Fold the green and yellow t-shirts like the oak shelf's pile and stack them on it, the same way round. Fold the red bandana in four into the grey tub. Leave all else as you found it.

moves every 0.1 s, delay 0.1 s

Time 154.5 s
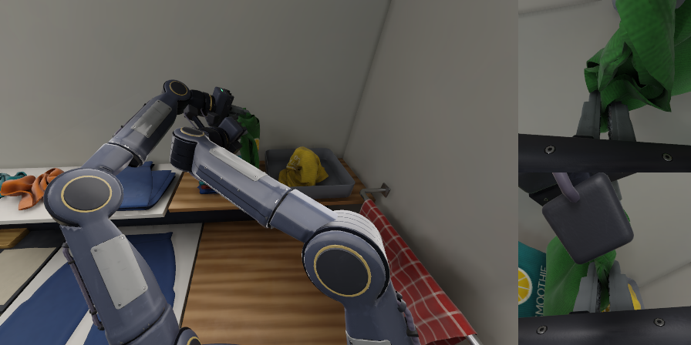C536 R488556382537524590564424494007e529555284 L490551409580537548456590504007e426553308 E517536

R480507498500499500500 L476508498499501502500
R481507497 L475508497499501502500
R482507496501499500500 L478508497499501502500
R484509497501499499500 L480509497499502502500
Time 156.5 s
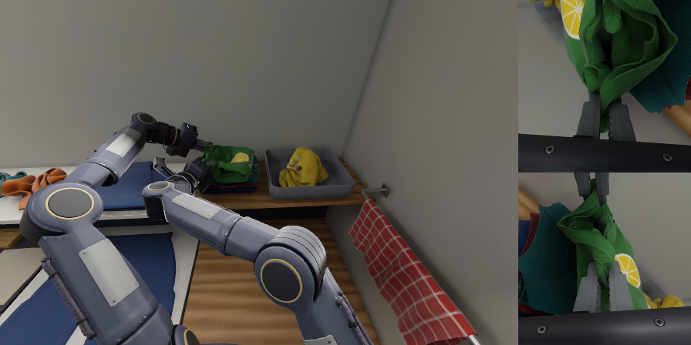C536 R462584381528520594554416502007e513567287 L456584407575553539443582498007e413561306 E517536

hold
hold
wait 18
R497501497501501496500 L496501499500500501500
R492503495501501492500 L491503500499501502500
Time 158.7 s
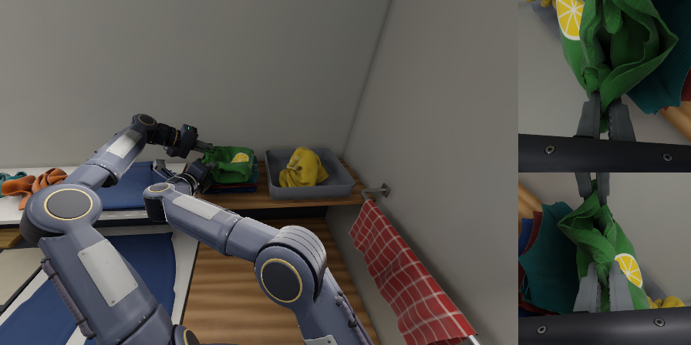C536 R462585381528520594553415503007e513567287 L456584407575553539443582498007e412562306 E517536

R490505494500501490500 L489505500499501502500e496510507
R493506495500502490500 L492506499499502502500e495511507
R495508496500502490500 L494509499499502502500e495511507
R496509496500502490500 L496509499498502502500e497510508
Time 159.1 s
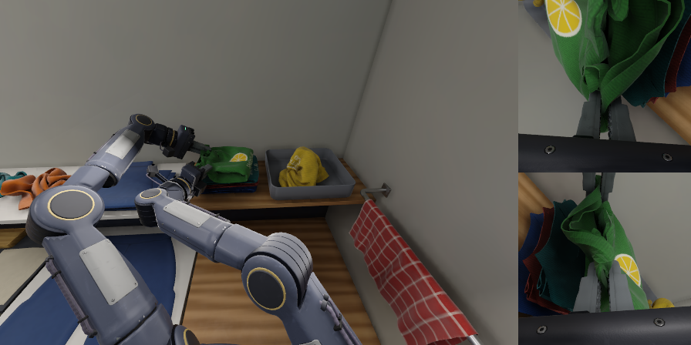C536 R458587380532517593543410502007e508572286 L453586408574556537441581497007e411564308 E517536

R498506497 L497506499
R500501497501500498500
L501499498
hold
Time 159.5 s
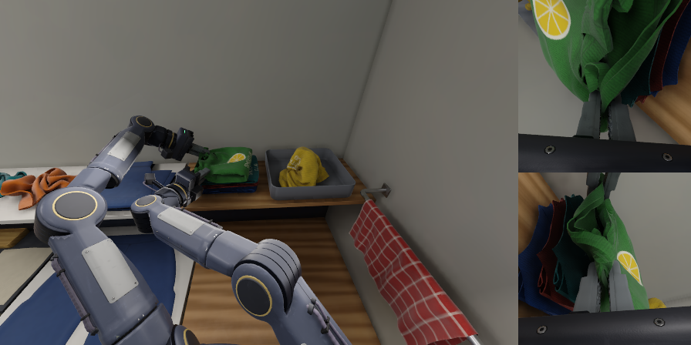C536 R457589379535514593534406501007e504575285 L451589408574558534440580497007e410567310 E517536

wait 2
R501500498
R501500499 L501499498
R501500499
hold
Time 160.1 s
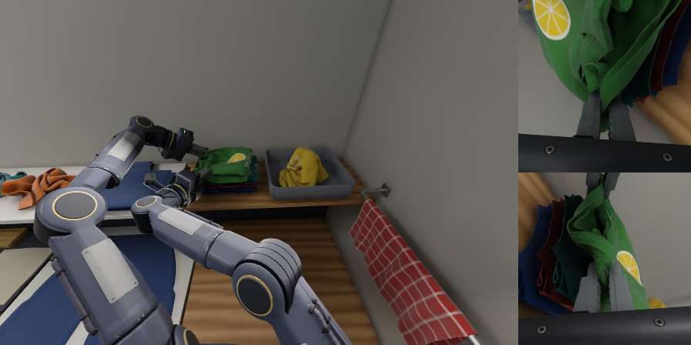C536 R457589379534513593534406501007e504575286 L451589408574558534440580497007e410567310 E517536

hold
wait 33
R504488499500500503500 L504487499502500498500
R506478499500500507500 L508475499503499497500
R509471500500500510500 L511469499503498496500
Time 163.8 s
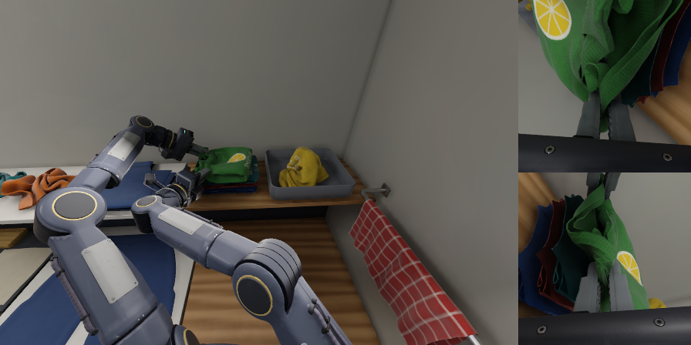C536 R457588380534514593536407501007e505574285 L451588408575557535440580498007e410567310 E517536

R510472499500500510500 L512469499503498496500
R510474499500500508500 L512472499503499496500
R511476499501501507500 L514473499503499497500
R513477499501501506500 L515473499502498497500
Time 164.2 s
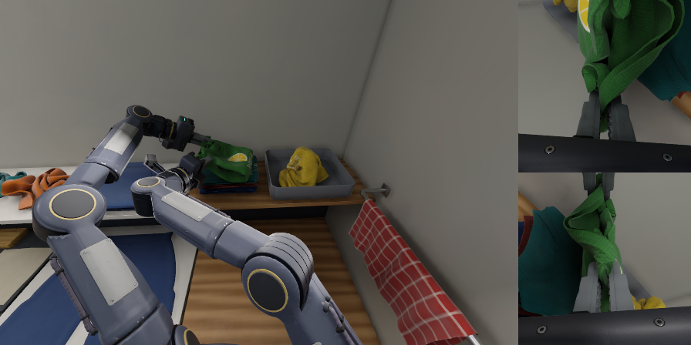C536 R460577380532519593548412501007e509569285 L456576409577551539445583500007e412564309 E517536

R515478499500501505500 L517474499502498497500
R516477499500502504500 L519475499502498498500
R516478499500502504500 L521475499502498498500
R517479499501502504500 L520476499502498498500
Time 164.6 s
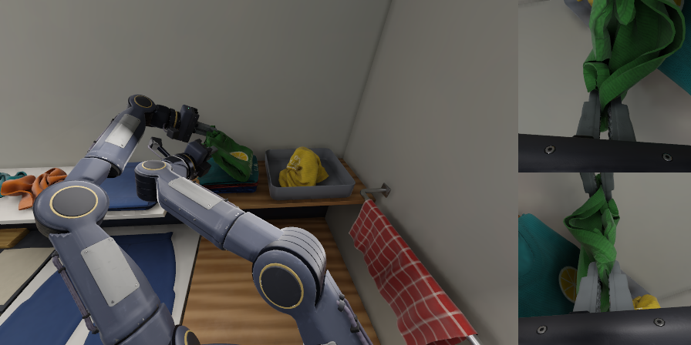C536 R466568380533521592554416500007e513565284 L462566409578547542448585501007e415561309 E517536

R518480499501502504500 L521477499502499497500
R518481499500502504500 L522478499502499497500
R518480499500502503500 L522478499502499497500
R519479499501502503500 L523478499502499498500
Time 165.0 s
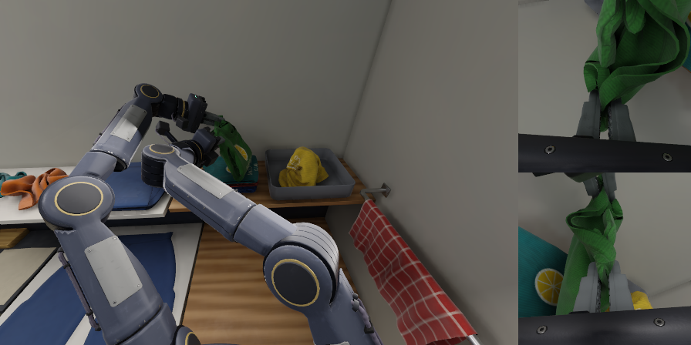C536 R472561381534523591559419498007e517562284 L471557409578543545451587502007e419559310 E517536

R519480499501502503500 L524479499502499498500
R521482499500502503500 L526480499502499497500
R522485499500502503500 L527483498502499497500
R523489499501502502500 L528488499502499497500
